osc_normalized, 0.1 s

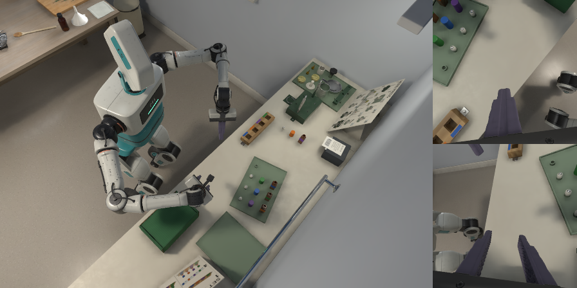R 502 -192 156, -11 57 -81, 88 -32 -35, 50. L 482 74 164, 15 -28 -95, -87 -49 0, 0. Base. Camera 693 -693 1487, -14 47 -87, 92 40 7

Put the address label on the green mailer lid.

[0.000, 0.000, 0.000, 0.000, 0.000, 0.000, 0.22, -0.001, 0.002, 0.000, 0.000, 0.000, 0.000, 1.00, 0.000, 0.000, 0.091]
